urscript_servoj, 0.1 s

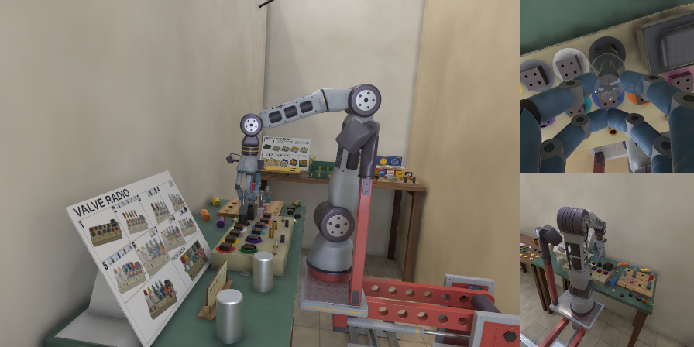R joints -11 -13 124 -1 69 116, 623 55 138, 1 -2 -100, -26 -97 1, 16, tips 18 -14 145, 18 17 145, -18 4 142, -18 -4 142. Torso joints 217. Base. Camera 406 1179 426, 15 -97 -18, -99 -16 4
servoj([-0.1939, -0.2355, 2.1620, -0.0210, 1.2056, 2.0311])
rq_move(223)
set_thumb([0.018, -0.014, 0.145])
set_index([0.018, 0.017, 0.145])
set_middle([-0.018, 0.004, 0.142])
set_ring([-0.018, -0.004, 0.142])
set_torso([0.217])
set_base([0.000, 0.000, 0.0000])

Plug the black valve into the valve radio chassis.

servoj([-0.1910, -0.2291, 2.1685, -0.0169, 1.2000, 2.0269])
rq_move(252)
set_thumb([0.018, 0.007, 0.135])
set_index([0.018, -0.014, 0.130])
set_middle([-0.018, -0.020, 0.127])
set_ring([-0.018, 0.020, 0.127])
set_base([0.000, 0.000, 0.0001])
